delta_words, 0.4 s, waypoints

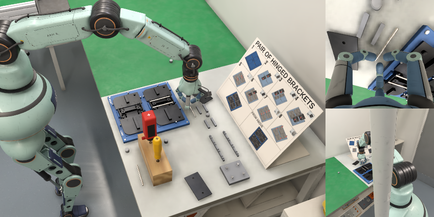R 103 1115 1038, -1 100 0, -94 -1 -34, 18, tips 0 -17 133, 15 9 133, -15 9 133. Base. Camera 1927, 0 74 67, 100 1 0

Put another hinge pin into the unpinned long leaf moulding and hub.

R down 12 tipaway 0 open 1t500500500i501500500m500500500 B500500500
